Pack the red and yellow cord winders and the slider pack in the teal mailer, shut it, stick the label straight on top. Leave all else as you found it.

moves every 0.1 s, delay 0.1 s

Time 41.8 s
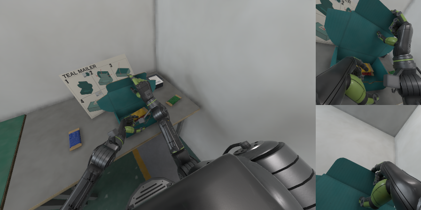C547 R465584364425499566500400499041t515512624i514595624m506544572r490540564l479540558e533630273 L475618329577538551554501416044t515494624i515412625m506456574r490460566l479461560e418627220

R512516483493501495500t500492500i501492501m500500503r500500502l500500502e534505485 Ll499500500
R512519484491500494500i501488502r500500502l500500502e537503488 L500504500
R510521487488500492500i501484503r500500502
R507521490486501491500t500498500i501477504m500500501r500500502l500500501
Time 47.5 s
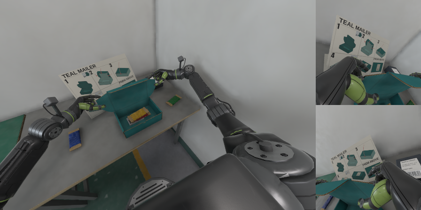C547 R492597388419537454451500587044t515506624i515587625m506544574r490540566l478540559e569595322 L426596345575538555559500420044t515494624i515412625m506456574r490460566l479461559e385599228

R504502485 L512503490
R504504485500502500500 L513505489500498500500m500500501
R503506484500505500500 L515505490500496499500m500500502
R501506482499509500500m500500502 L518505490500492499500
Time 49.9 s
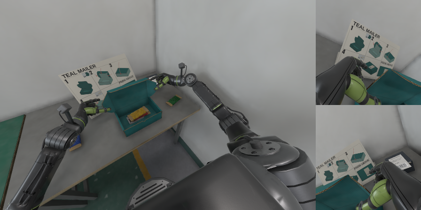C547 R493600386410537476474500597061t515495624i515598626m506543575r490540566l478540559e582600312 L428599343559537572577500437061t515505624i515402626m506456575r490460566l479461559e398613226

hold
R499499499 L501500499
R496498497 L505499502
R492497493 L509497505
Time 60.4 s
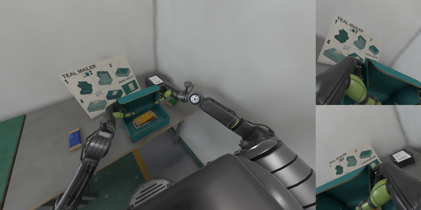C547 R495601359407533484478486597061t515495625i515599626m506544574r490540566l479539560e599600295 L459600338558533574575514435061t515505624i515401625m506457574r490460566l478461560e418625229

R507517483510500507500i500499500 L509518484511500506500m500499501e516510467
R506519484510499506500 L508519485511500506500
R505521486511499506500i500498500 L508521487511500506500
R504521487511499507500 L507521488510501506500i500502500
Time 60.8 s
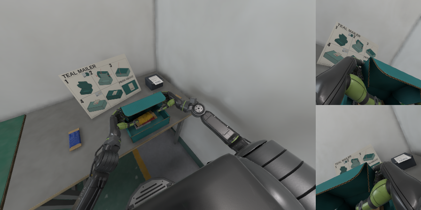C547 R499608353404526489480469593061t515495625i515599625m506543574r490540566l479539560e595612280 L463607332555526579573532439061t515505624i515401625m506456574r490460566l478461560e425629215

R503519489509500506500i500498500 L505520491509501505500
R501515492507500505500 L504516494507500504500i500502501
R499509496 L502510496
Li499502501
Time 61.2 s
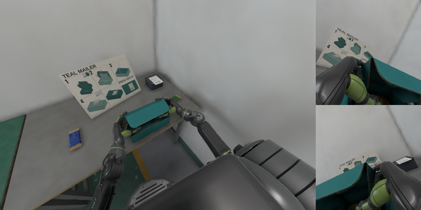C547 R501615350402520492484456588061t515495625i515599625m506543574r490540566l479539560e581624267 L465614329554520582570544443062t515505624i516400625m506456575r490460566l478461560e440632204

L500502500i499504501
hold
R499500500501499500500i499498501m500500501 L500502500500501500500i499505501
R500500501502497498500 L499501500499502502500m499500500
R501499503502495495500 L498500499497503504500i499505501
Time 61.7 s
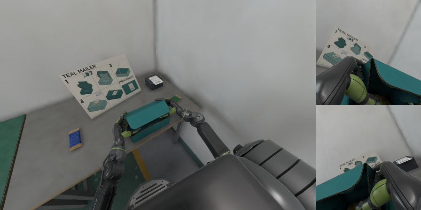C547 R501616350402520492483456588061t515495625i515599625m506543574r490540566l479539560e580625266 L465614329554520582570544443062t515505624i515400625m506456574r490460566l478461560e442632203

R504498505503491492500 L496500497494505507500
R506498506505489489500i500498500 L494499494491507510500
R506497507506488488500 L492499494490509512500
R507497507505487489500i500501500 L491499494489509512500
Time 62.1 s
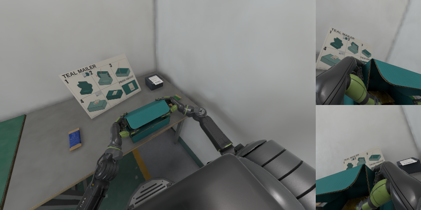C547 R503616351407531481468454583060t515495625i515597626m506543574r490540566l479539560e585621275 L464614327557532576560546435060t515505624i515403626m505456574r490460566l478461560e421628207

R508497507506488489500 L490497493488508512500m501500500e441464523
R507497506507489490500 L490494492488507512500i500501500e449462523
R505499505509491494500 L488489491487504511500e459463523
R503502504511493499500 L487484491485501510500t500494500i500499499
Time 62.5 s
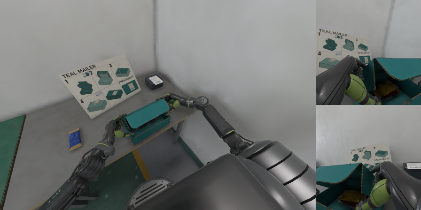C547 R507616354418548468446454570060t515495625i515598626m506543575r490540566l479539560e589614287 L461614324557554561544543421060t515505624i515404626m506456574r490460566l478461560e396614216

R501503502511496502500 L487477493483500508500i500497499
R500502500508499503500i500499500 L489470496483500506500t500495500i500497500
R500502500504500502500t497503500i500496501m500500499r500500499 L497465501483500505500i500500501
Rt496506501i500492502m500500497r500500497l500500498 L507464505482500504500t500495501i501508501m500500499r500500499l501500499e499467556
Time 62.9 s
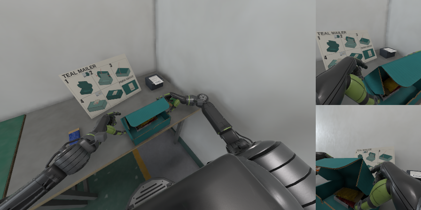C547 R508617355419551471442443559060t519496625i515599625m506543575r490540566l479539560e586615289 L455604320549576543539526412055t515499624i515401625m506456574r490460566l478461560e384596234

Ri501493502l500500497 L520468510482499504500t499497500i500504500m500501500r500501500l501500500
Rt497502500m500500497r500500497 L530477514482497506500t500498500i500501500m500501500r500501500
Rt498501500i500494501m500500497r500500497l501500497 L539486517484495508500t500492500i500503501m500500499r500500499l500500499
Rt498502500i500492501m500500497r500500497 L545494519486493509500t500500499i500502500m500499500r500499500l500500501e551474565
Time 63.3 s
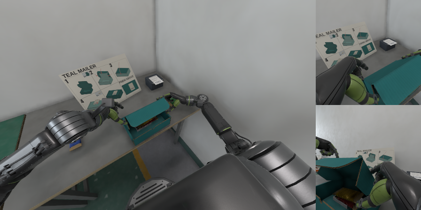C547 R508617356419551471443443558053t517502626i516598626m506543572r490540563l479539557e586615289 L462593324543587525540507408049t515496625i515406626m506457574r490460566l479461559e390586256

Rm500500497r500500497l501501498 L547499519488491510500t500502500i500500499l500500501e551463557
Rt498500500i499495501m500500497r500501497l500501498 L543501518491491510500t500504500i500499499m500500501r500500501l500500501e547456545
Rt498498499i499499500m500500497 L531502513495493508500i500501499e537461530
Rt498496499i499500500m500501499r499502499l500501500 L519501508497496505500t500499500i500499500e522473516
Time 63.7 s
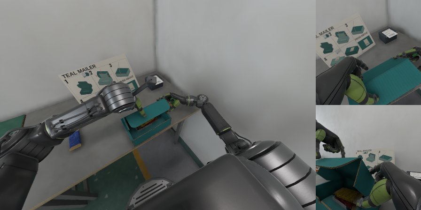C547 R507617355419551471443442558050t517504626i516594627m506543568r490540560l479540554e585615288 L481593332528595512550496414049t515496624i515407626m506456574r490460566l479461560e411571281

Rt498495499m500500501r499501501 L508500503499498502500t500492500i500505501m500500499r500500499l500500499
Rm500500503r500500502l500500502 Lt500501500i500501500m500500499r500500499
Ri500500499m500500503r500499503l500499502 L499499499500500500500t500497500i500506500
Rt498495499m500500503l500499502 Lt500504500i500500499m500500501r500500501
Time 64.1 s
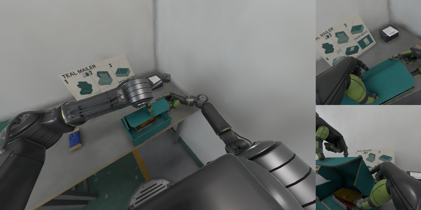C547 R507617355419551471443442558051t517503626i515596626m506544568r490541560l479540554e585615288 L486594334522597510554496416043t515492625i515411626m506456574r490460566l478461559e418564285

Rr500500502l500499502
Rt498495499m500500502r500500502
Rm500500502l501500502 L500499498t500502500i500498500
Rt498495499 L500500498499504499500e495493499
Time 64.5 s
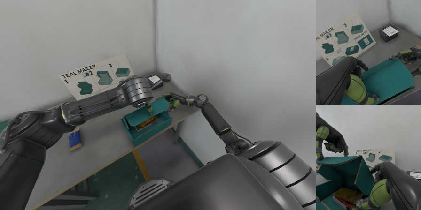C547 R507617355419551471443443558052t517503625i515597625m506544571r490540563l478539557e585615288 L486594334522597510554496416047t515496625i515411625m506456575r490460566l478461559e418564285

Rr500500501 L499501497496508498500e489488497
Rm500500501 L498502496494511498500
Ri500500501r500500501 L499503496494514498500t500497500i500504500
L500506494497513500500i500505500m500500499r500500499
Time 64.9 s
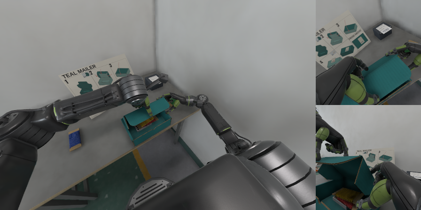C547 R507617355419551471443443558053t517502625i515597625m506544573r490540564l479539558e585615289 L486595333525597500542489410048t515496625i515410625m506456575r490460566l478461559e414561284

R500498498t498497499i500498500 L502508492503510503500t500490500i500511500m500500497r500500497l501500498
R501494499t498493499i501501499m500500501r500500501l500500501 L504510491509507507500t500494500i500507500
R503489501t497492499i500502499 L505512491514504510500t500493500i501508500m500500497r500500497l501500497
R507483505501501500500i500502500m500500501 L505512491515502510500t500494500i501508500m500500497l500499498e508498504
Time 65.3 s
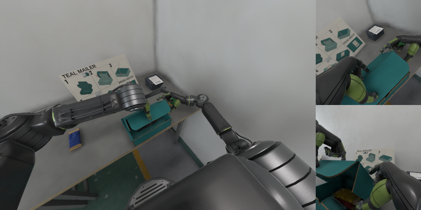C547 R508615356419551471443443559059t515496624i515598625m506544574r490540565l479539559e586615289 L487600330516598507529503404038t516490625i515417625m506456571r490460563l479461557e413563283

R510480510502502500500t500507500i500493500 L504512492515501510500t499494500m500500497r500499498
R508484516503505499500t501514500i500487500 L503511493515502511500t499494499i500507499
R503491520505509498500t501513500i500488500 L503511494515502511500t500494499i500507499r500499499
R496499521508512498500t500513500i500488500 L502511495515502511500t500494499i500508499l500500499
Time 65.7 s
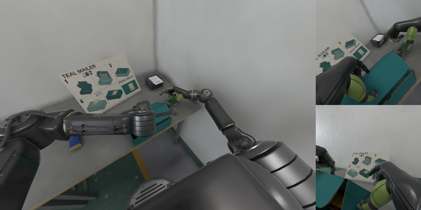C547 R511609363418554480446441560043t515506624i515586625m506544574r490540566l479539559e587612292 L488605328500595530524529407031t516485624i515421625m506456569r490459562l479460556e417563285

R490505522509514497500t500513500i500487500 L501511495514502510500t500494500i500508500m500500499r500500499e513507504
R489509525509515497500t500512500i500488500 L501509496513503510500t500493500e512514502
R491509529510515497500t500510500i500489500e489506502 L500508498512503510500e509519500
R493510531510515496500t500508500i500495500 L499508499511502509500t499493499i501508499e507518499
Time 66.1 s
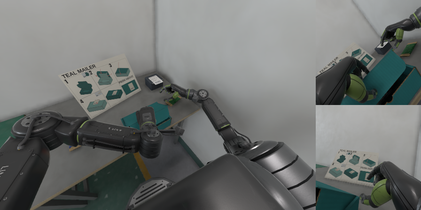C547 R507613376419558505457434562022t515521624i515572625m506544574r490540566l479539559e583615292 L489608328488587548515550414027t516482625i515425625m506456568r490459561l478460555e422568286

R495510533510515496500t500501500i500496500 L499507499510502509500t499493499i501508499r499499499e506517498
R496510533510515496500t500502500 L500506499508503509500t499493499i501508499m500500499e505517497
R497510534511515496500i500497500 L500508498508503508500r500499499l500500499e504518496
R498510535511514496500t501507499i501492498m500500498r500500499l500500499 L501512496508502508500e506520496
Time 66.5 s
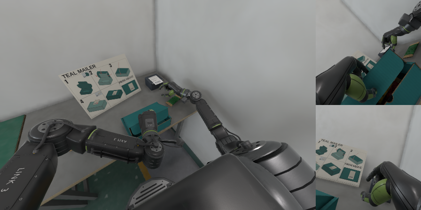C547 R506618390426560529465428560017t515524624i515568625m506544574r490540566l479539559e577617294 L489611328481579559505561421024t516480624i515427625m506456567r490458560l478460555e424573285

R498509535510514496500t500502500i500497500m500500501r500500501l501500500 L503515494507501507500t499496499i501504499e508524494
R498508535510515496500t500506499i500494499m500500499r500500499l500500499 L504513493502499500500t499499500i500501500e505527491
R498508535510515496500t499499501i499504501m500500501r500500501l500500501 L503509493496496494500t500502500i500499500l500500501e501528488
R498507532509514496500 L502505494491496490500t500504500i500497500e498529485
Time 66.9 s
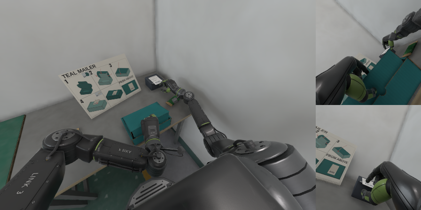C547 R507622407438558553473421555008t515529624i516562625m506543573r490540565l479539559e565619298 L490616326478574563503565424024t516480624i515425625m506456567r490458560l478460554e426583282

R497505529509513496500 L503504494488497488500t500507500i500497500e497532481
R498504521506510497500t500499500 L502504495486498488500i501497500m500500504r500500502l500500502e498528482
R498502512504506498500 L501506495485499489500t499504500m500500505r499500503l501501503e498518487
R500500505502503499500 L502511495486499491500m500500505l501501504
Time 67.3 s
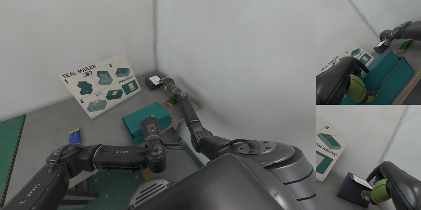C547 R507625419451555568478417551013t515527625i515567626m506543574r490540566l479539560e551619303 L492618323489587547517549414034t516486624i514418625m506457569r490458561l478460556e425596275

L503515495488500492500m500500504r500500502
R500498499 L503515495492500494500r500500502
L501512496496500497500i501503500l500500501
L500506498i501504500r500501501
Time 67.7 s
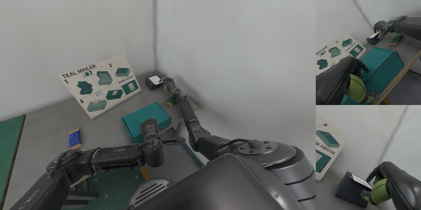C547 R507626420453555569478417551013t515527625i515567626m506543574r490540566l479539560e548618303 L494625321498594534521533408036t515487624i515416625m506457574r490458564l479461559e425601271

Lr500501501
Li501505500
Lr500501501
Li501506500
L500500500503500501500
L500499501508499502500
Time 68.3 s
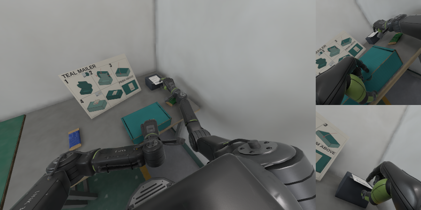C547 R507626420453555569478417551013t515527625i515567626m506543574r490540566l479539560e548618303 L494625321498594533521533408035t515487624i516418625m506457574r490460566l478461559e424601271

L499499504512499502500i500504500
L497498508514499503500i499500500e499497502
L493499513511499502500i499497500e495495502
L490500516506500501500e492495501
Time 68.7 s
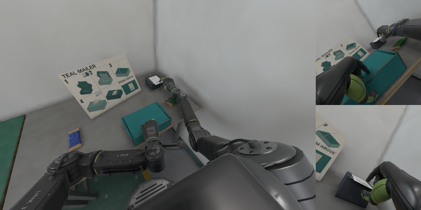C547 R507626420453555569478417551013t515527625i515567626m506543574r490540566l479539560e548618303 L493625324495588548521548415032t515487624i516423625m506457574r490460566l478461559e424601271

L488500517e491495500
L488499516i500499500e492494501
L489499515e492494501
L489499515e493495501
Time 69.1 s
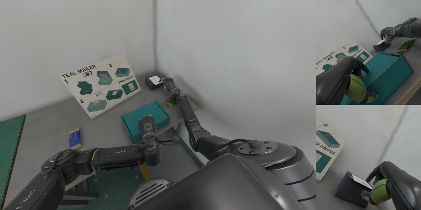C547 R507626420453555569478417551013t515527625i515567626m506543574r490540566l479539560e548618303 L489626331494585552521552417035t515488624i515420625m506457574r490460566l478461559e421599271

L489499515e493495501
L490499514e494495500
L491499511e495496500
L493499507e497497501
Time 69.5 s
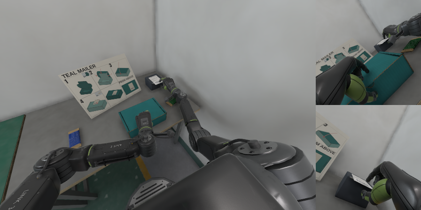C547 R507626420453555569478417551013t515527625i515567626m506543574r490540566l479539560e548618303 L484626338494585552521552417035t515488624i515420625m506457574r490460566l478461559e418597271

L496499503t500499500
hold
Lt500498501
hold
R499499500500501500500 L500498499
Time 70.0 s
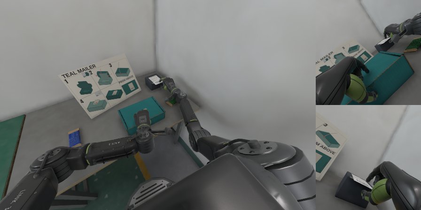C547 R507625420453555569478417551013t515527625i515567626m506543574r490540566l479539560e548618303 L482626341494585552521552417034t515487625i515420625m506457574r490460566l478461559e417596271

R497498502500502500500 L502495497t499499500
R495497505501502500500 L503489494
R493497509501502500500 L501479493499499498500
R492498511t500506500i500495500 L497472494497498496500t500495499i500506500
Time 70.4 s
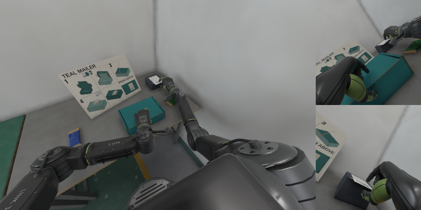C547 R506625422454554571479416551013t515527625i515567626m506543574r490540566l479539560e546618304 L483622339494585552521552417033t515486625i515420625m506457574r490460566l478461559e417595272

R492498510 L489475498493498493500t501488499i500512500e491489502
R494498507t500506500i500494500 L483480502491497490500i500512500e485489499
Rt500505500i501494500 L479487504489496488500t500490500i500512500
R499498499t500505500i501494500 L478493504488496487500t500492500i500505500
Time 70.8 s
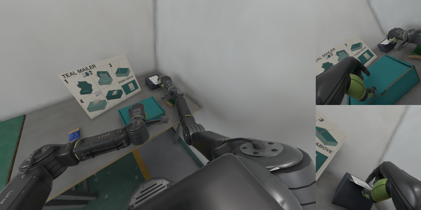C547 R503626427455554571480416551004t515533625i515561626m506543574r490540566l479539560e541614308 L478613339503591542530539413017t515476624i515431625m506457574r490460566l478461559e413592272

Rt500505500i501494500 L477496505488496487500t500498500i500505500
Rt500505500i501494500 L476497505489496487500t500497500
Rt500505500i501494500 L476497505489496486500i500504499
Ri500496499 L476497505488495486500t500493498i501507498m500500498r500500498l501500498
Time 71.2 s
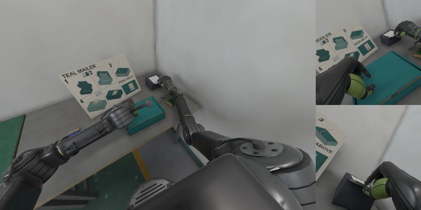C547 R503625427455554571480416551000t515539625i517554626m506543574r490540566l479539560e541614308 L469612341520595526541516410008t515470624i515437625m506457574r490460566l478461559e406591268

Rt500505498i500494498r500500499l500500499 L476497505488495487500t500499500i500502500m499500500r500500501l501500500e488494494
Rt501510496i501491497m500500497r500500497l500500497 L476498505488496487500t500497499i500504499m500500499r500500499l500500499
Rt501513495i502489496l501500497 L476497505488496487500t500504501i500496501m500500501r500500501l500500501
Ri502490496m500500497r500500497 L477498504488496487500t500502501
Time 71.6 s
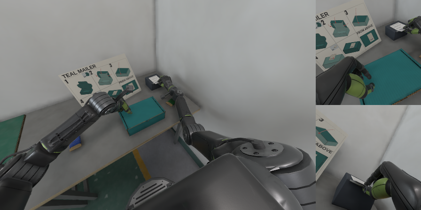C547 R503625427455554571480416551000t515539625i517551625m506543572r490540564l478539558e541614308 L459611343538592510548490413002t515467623i516442624m506457573r490460565l479461559e401590265

Rm500500497r500500497l501501498 L478498504489496487500m500500501
Rm500500497l501501498 L479498504490496488500i499499500
Ri501491496m500500497r500500497l500500498 L484498502493497491500
Ri501491496m500500497l500500498 L491498501495498495500
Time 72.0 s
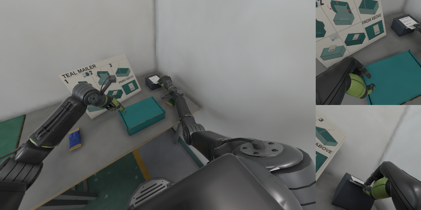C547 R503625427455554571480416551000t515539624i517551625m506544569r490540561l479540555e541614308 L451610345555584498549467419007t515469625i516438625m506457574r490460566l479461559e399589263

Rm500500497r500500497l500500498 L496499500
L499498499500500499500
Rm500500497r500501498l500501498
hold
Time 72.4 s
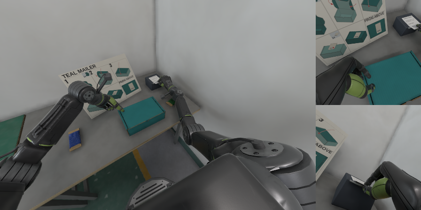C547 R503625427455554571480416551000t515539624i517551625m506544565r490540558l479540553e541614308 L449610345558582496548462421007t515469625i515438625m506457574r490460566l479461559e398588263

hold
R500496499i502492496m500501499r499501499l500501499
R500491499
R500482500
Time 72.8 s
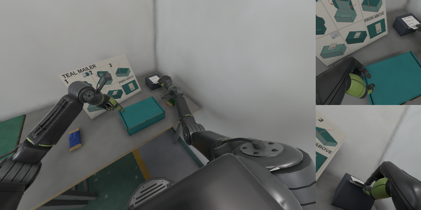C547 R503625427455554571480416551000t515539625i517550625m506544563r490542557l478542551e541614308 L449610345558582497548463421007t515469625i515438625m506457574r490460566l479461559e398588263

R499473501500501499500t502512496r500501499 L500499499
R500465502
R499460501499499500500
R499461497498497500500e524489511
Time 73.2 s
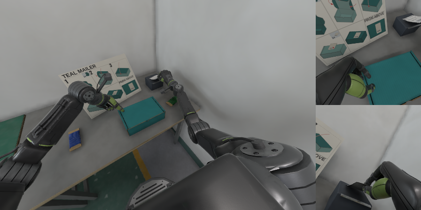C547 R503613428456554571479417551000t515539625i518549625m506545563r490542556l478542551e548613310 L449610345558582497548463421007t515469625i515438625m506457574r490460566l479461559e398588263

R500465492496496499500e512494506
R499468484494494498500e503499501
R498467473491492497500
R496471463489493496500
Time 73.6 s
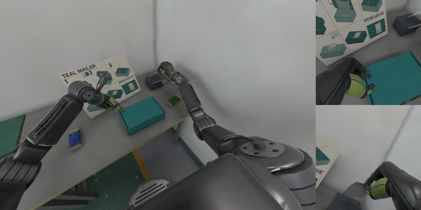C547 R501597423451560564473420554000t515539625i518549625m506545563r490543556l478542551e554610313 L449610345558582496548463421007t515469625i515438625m506457574r490460566l479461559e398588263

R493474456489497495500
R488478452490500494500
R483484450492504494500e484512488
R480489449495506495500e476516482
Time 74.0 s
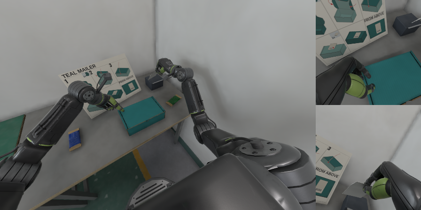C547 R497588403455572552465432564000t515539624i518549625m506545563r490543556l478542551e554612310 L449610345558582497548463421007t515469625i515438625m506457574r490460566l479461559e398588263

R479495448499508497500e475519476
R479501448502509498500e488519472
R480507449505509500500e503518469
R482513449508507502500e515519464
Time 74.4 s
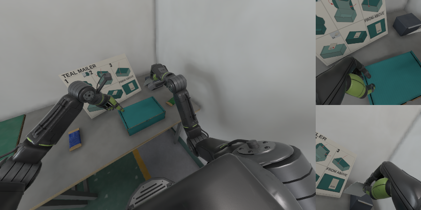C547 R490587381465574557472433569000t515539624i518549625m506545563r490543556l478542551e547621300 L449610345558582497548463421007t515469625i515438625m506457574r490460566l479461559e399588263

R484520450511503504500t503512495i500494497r500501500e519521453
R488525453513500506500e523519445
R492529456514498507500e525514438
R496532462513497507500e524508441
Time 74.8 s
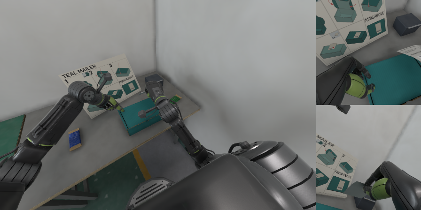C547 R484595361462560570480420557000t515539624i517549625m506545563r490543556l478542551e554629280 L449610345558582497548463421007t515469625i515438625m506457574r490460566l479461559e398588263

R498533472509496506500e517503450
R499532482505497503500e508500461
R501528489503499501500e502499471
R502523493e500499479
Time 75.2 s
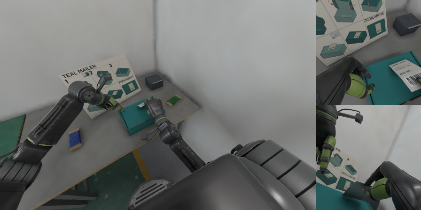C547 R482609350455549575484413547000t515539624i517549625m506545563r490543556l478542551e561631257 L449610346558582497548463421007t515469625i515438625m506457574r490460566l479461559e398588264

R503520495e499499483
R503516496e497499486
R502512496e498500490
R502506498
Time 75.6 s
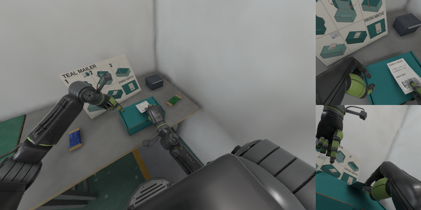C547 R483618348455548575483413546000t515539624i517549625m506545563r490543556l478542551e561631249 L449610346558582497548463421007t515469625i515438625m506457574r490460566l479461559e398588264

R501502499
hold
hold
hold
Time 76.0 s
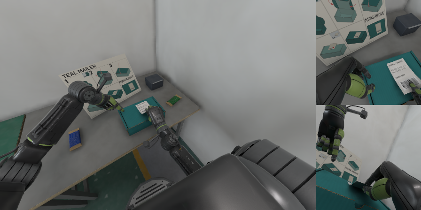C547 R484619348455549575483413546000t515539624i517549625m506545563r490543556l478542551e560631247 L449610346558582497548463421007t515469625i515438625m506457574r490460566l479461559e398588264

L509500504
L520502511
L531503519
L539503524500500501500
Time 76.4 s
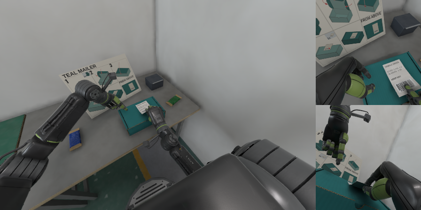C547 R484619348455549575483413546000t515539624i517549625m506545563r490543556l478542551e560631248 L455611349558581496548462421007t515469625i515438625m506457574r490460566l479461559e402588267

L542505526e534492526
L540507524e534492523
L529512517
L518518510
